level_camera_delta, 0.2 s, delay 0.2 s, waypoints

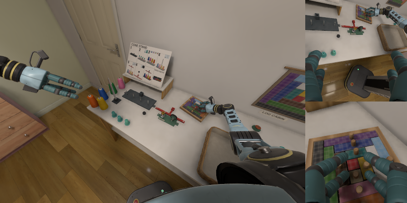R 398 649 556, -40 60 69, 87 1 50, 24, tips 19 -20 131, 19 20 131, -19 23 131, -19 -20 131. L -310 263 313, 70 68 24, 63 -41 -66, 112, tips 19 66 131, 19 -66 131, -19 -66 131, -19 66 131. Base. Camera 698, 0 73 68, 100 0 0

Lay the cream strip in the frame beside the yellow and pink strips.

R510439483500500500499t500500500i500500500m500497500r500500500 L500500500500500500500 B500500500
